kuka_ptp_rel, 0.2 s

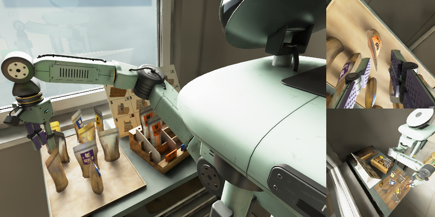R joints -2 114 -80 80 112 -103 132, 607 390 191, 1 0 -100, 72 70 1, 31. Torso joints 601. Base. Camera -16 352 585, 74 -48 -48, -54 -84 0

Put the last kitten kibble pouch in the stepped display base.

PTP_REL {A1 0.76, A2 -0.71, A3 1.17, A4 2.55, A5 0.08, A6 0.01, A7 -6.10}
SET_torso({t1 2.4})
